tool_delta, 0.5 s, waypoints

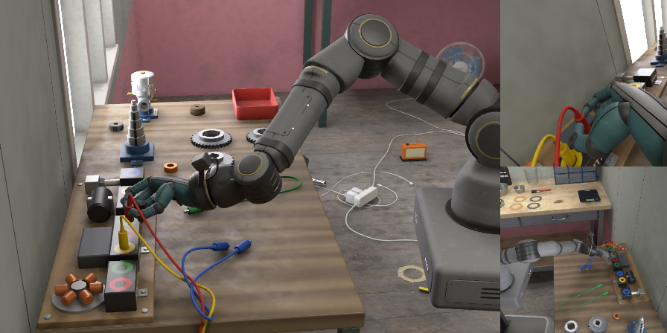R -197 557 1006, -79 39 -47, -51 0 86, 4, tips 15 26 90, 16 48 92, 5 38 53. Camera 645, 0 43 90, 100 0 0

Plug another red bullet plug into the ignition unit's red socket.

R493504506500500500496t501504499i500496498m500500500
